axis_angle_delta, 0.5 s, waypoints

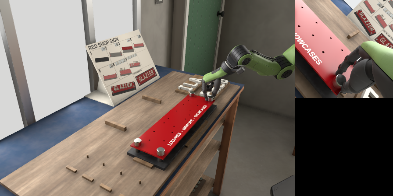R 574 -375 67, 0 0 -100, 74 -68 0, 2, tips 3 34 125, 27 57 127, 6 45 69, -10 42 62. Base. Camera 1312 390 579, -43 -78 -45, -88 48 1

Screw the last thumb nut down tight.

position: 0.0 0.0 0.0; rotation: 0.01 0.98 -0.19 0.1; gripper: 0.0; thumb: 0.9 0.8 -0.1; index: -0.4 -1.0 -0.3; middle: 0.0 0.0 -0.1; ring: 0.0 0.0 0.0
base: 0.0 0.0 0.0
